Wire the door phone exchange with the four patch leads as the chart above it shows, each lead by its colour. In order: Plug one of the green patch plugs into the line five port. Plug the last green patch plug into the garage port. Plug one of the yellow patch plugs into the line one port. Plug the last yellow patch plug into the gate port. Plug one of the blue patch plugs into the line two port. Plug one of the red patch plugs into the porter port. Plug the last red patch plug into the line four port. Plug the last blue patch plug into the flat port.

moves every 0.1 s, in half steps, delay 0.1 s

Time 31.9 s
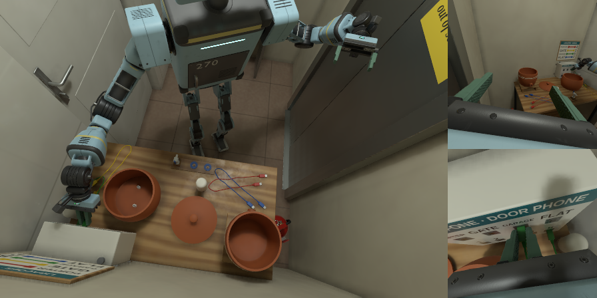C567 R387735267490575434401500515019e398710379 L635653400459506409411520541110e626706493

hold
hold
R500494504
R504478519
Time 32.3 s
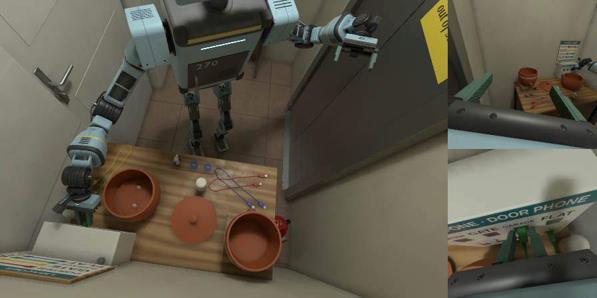C567 R387735267490574434401500515026e398711379 L635654399459506409411519541110e626706492

R508460533500496500512
R520466547504480501500
R534482556506462500500
R543498560507450498500e472498545
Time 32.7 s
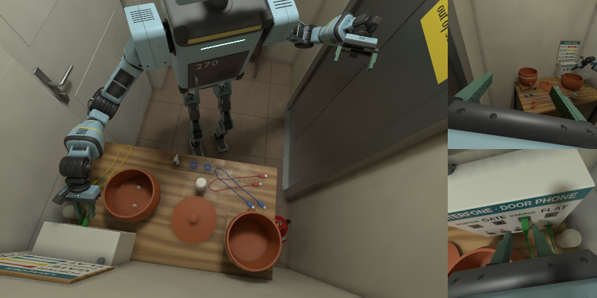C567 R391728277499576435400499500038e392710387 L635654399459506409411520541110e626706492

R547508561509444499500e478498541
R549512562509442499500e478494534
R548510564509440499500e479492531
R547512566509440499500
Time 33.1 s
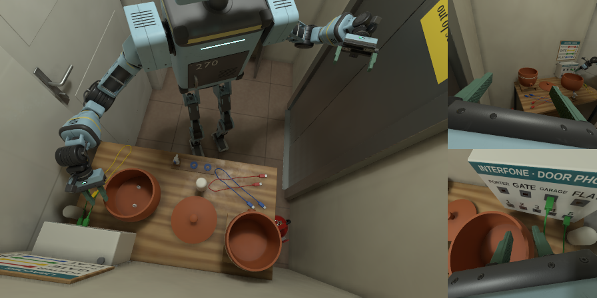C567 R403730292529580447411501454038e387709395 L635654399459506409411519541110e626706493

R547510566509442499500
R547510566509442499500
R545510567509442499500
R544512569509440499500e493494506
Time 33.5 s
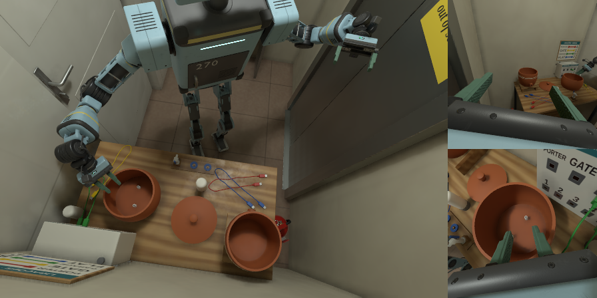C567 R413733307548583470440506421038e384707398 L635653399459506409411520541110e626706493

R542512568507442498500
R541510565507444498500
R538508562509448499500
R528506550506458500500
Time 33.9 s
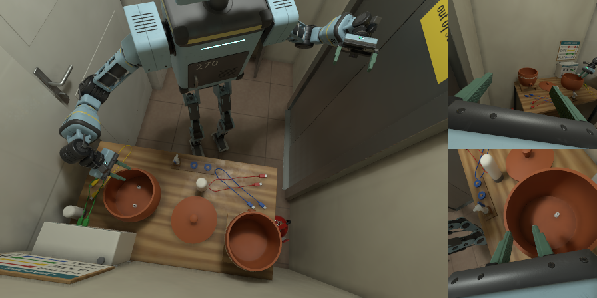C567 R421734319555583493472510404038e382705399 L635653399459506409411520541110e626706493

R519504535504470500500
R511502517
R505500504503496499500
R500500500
